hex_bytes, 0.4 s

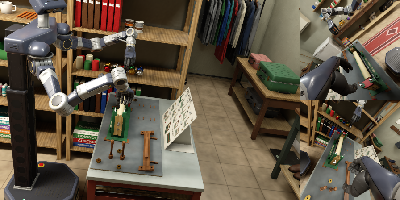R -49 757 1363, -2 100 0, 31 0 95, 42, tips 15 18 124, 21 75 125, 3 76 125, -12 76 122, -27 78 109. L -55 758 1898, 2 100 -3, -4 3 100, 43, tips 15 -18 125, 24 -76 125, 6 -76 125, -10 -41 66, -21 -39 59. Base. Camera 1114, 7 46 89, 99 -14 0

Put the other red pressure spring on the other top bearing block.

8008008008008008008EB80080080080080080080080080080080080080080080080B8378487F97FF71D8DE800800800800800800800800800800800800800800800800800800
